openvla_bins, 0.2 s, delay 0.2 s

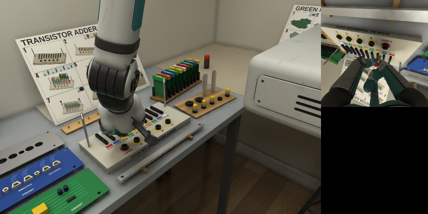R -94 53 628, -6 42 90, -98 -18 2, 25, tips 0 -4 144, -20 7 93, 12 18 149, -21 28 147, -33 -10 147. Base. Camera 441, -4 -86 -50

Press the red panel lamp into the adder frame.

129 132 126 148 130 140 16 128 128 128 128 128 128 128 128 128 128 128 128 128 128 128 128 128 128
